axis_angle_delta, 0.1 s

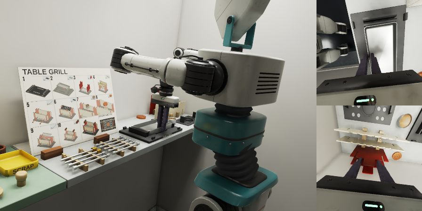R 670 -286 153, 27 5 -96, -20 98 0, 58. L 398 -6 32, 0 0 -100, 98 20 0, 13. Base. Camera -397 847 397, 68 -70 -21, -69 -71 12

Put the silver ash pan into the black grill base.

right position: 0.0 0.0 -0.4
left position: 0.0 0.0 1.1; rotation: 0.86 0.13 -0.50 0.1; gripper: 1.3
base: 0.0 0.0 0.0
